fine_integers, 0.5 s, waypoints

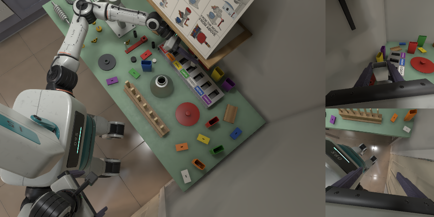R 250 -170 328, 0 0 -100, 64 -77 0, 128. L 614 431 144, 81 -34 -47, -39 -92 -1, 51. Camera 474 -51 1063, -1 23 -97, 100 6 0
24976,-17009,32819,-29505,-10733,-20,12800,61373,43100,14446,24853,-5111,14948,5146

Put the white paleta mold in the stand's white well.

24974,-17012,32817,-29508,-10714,-12,12800,64130,35392,13539,21707,-9922,13046,4697
